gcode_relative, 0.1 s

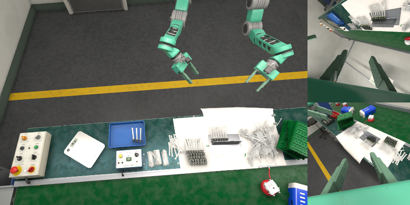R 541 -216 1095, 44 62 -64, 82 -57 2, 62. L 607 91 1089, 60 -68 -42, 67 71 -20, 62. Base. Camera 1171 -431 2018, -47 -1 -88, 3 100 -3

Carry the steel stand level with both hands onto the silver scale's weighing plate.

T1 G91 G1 X5.5 Y2.9 Z1.2 A0.0 B0.0 C-0.5 S62.2
T2 G91 G1 X4.6 Y-0.3 Z1.5 A-2.8 B2.8 C2.0 S62.2
